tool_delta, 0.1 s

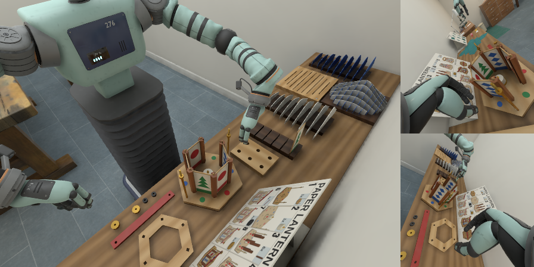R -289 398 172, 0 100 0, 100 0 8, 16, tips 13 20 104, 13 60 105, 5 36 62. L 112 496 429, -4 100 -1, 41 2 91, 13, tips 13 -26 105, 17 -52 106, 4 -52 105. Base. Camera 689, -5 74 67, 100 7 0

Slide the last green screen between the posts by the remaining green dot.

R500500500t500499500i500500500m500500500 L475523497500499481499t500500500i500500500m500500500 B500500500
